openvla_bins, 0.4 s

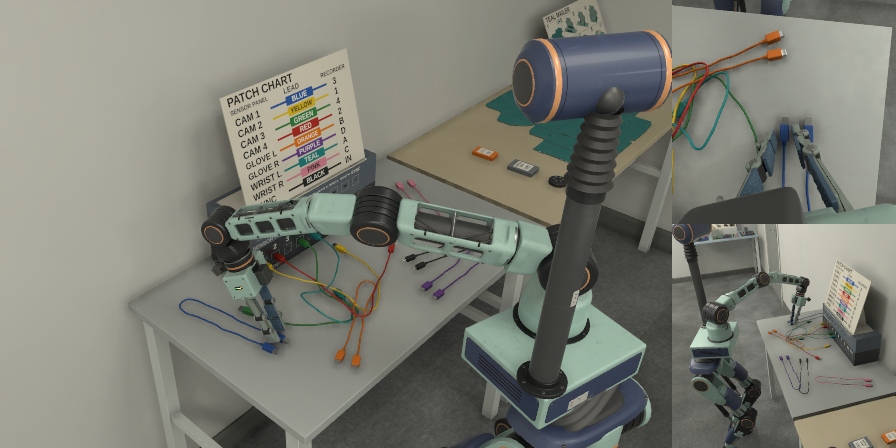R -138 236 1632, 36 83 44, -27 54 -80, 28. Base. Camera 1149, 0 -82 -57

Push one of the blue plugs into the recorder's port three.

128 132 131 128 128 128 52 128 128 128
